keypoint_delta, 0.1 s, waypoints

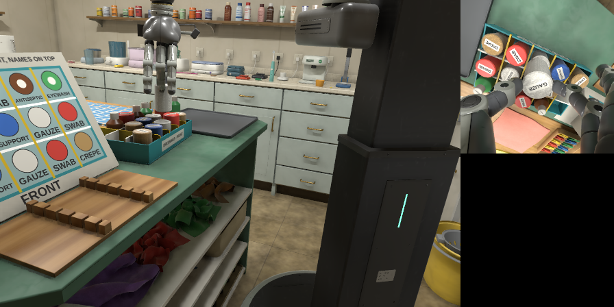R -187 119 938, 0 100 0, 11 0 -99, 42, tips 0 -33 175, 30 95 176, 0 32 178, -30 96 176. Base. Camera 1109, 2 33 95, 100 -5 0

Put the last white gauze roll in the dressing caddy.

R439496424488500481509500516t500522493i500500500m500466487r500500500 B500500500
